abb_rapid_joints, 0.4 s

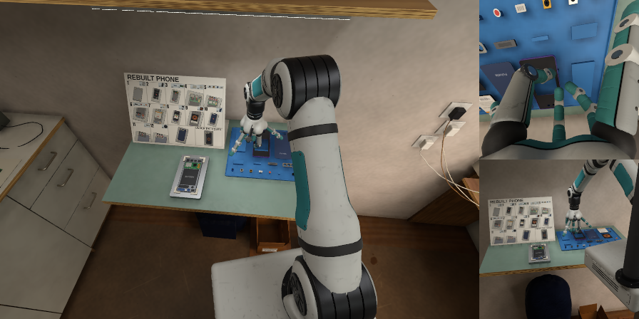R joints 0 45 87 0 47 -13, 663 5 68, 0 0 -100, 97 22 0, 24, tips 0 -23 147, 111 -36 131, 11 15 147, -11 15 147, -113 -37 129. Torso joints 818. Base. Camera 17 174 817, 60 -11 -80, -17 -99 0
MoveAbsJ [-0.3,45.2,87.5,0.4,47.5,-12.9], vmax, fine, tool0;
g_MoveTo 23.9;
Set_thumb [0.0,-23.1,146.7];
Set_index [111.0,-35.9,131.0];
Set_middle [10.9,15.0,146.9];
Set_ring [-10.8,14.8,147.2];
Set_little [-113.1,-36.6,128.8];
Set_torso [818.3];
Set_base [0.0,0.0,0.0];

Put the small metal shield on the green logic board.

MoveAbsJ [8.9,47.7,82.8,0.0,49.5,-21.8], vmax, fine, tool0;
g_MoveTo 14.7;
Set_thumb [0.0,-15.9,144.9];
Set_index [111.5,-36.2,130.5];
Set_middle [8.4,11.8,145.2];
Set_ring [-8.0,11.1,145.1];
Set_little [-111.4,-36.5,129.9];
Set_base [0.2,-0.1,0.0];
